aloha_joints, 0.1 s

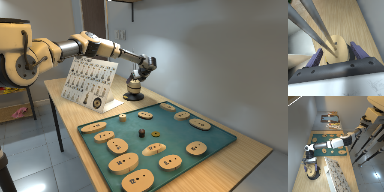R joints -45 97 120 58 -63 -84 68, 850 391 120, -4 77 -64, 100 5 0, 89. Torso joints 676. Base. Camera 280 -532 447, 54 76 -37, 82 -57 2
[-0.784, 1.687, 2.091, 1.019, -1.104, -1.467, 1.181, 0.81, 0.676, 0.000, 0.000, 0.000]

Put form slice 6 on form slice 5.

[-0.777, 1.695, 2.078, 1.049, -1.107, -1.496, 1.155, 0.82, 0.676, 0.000, 0.000, 0.000]
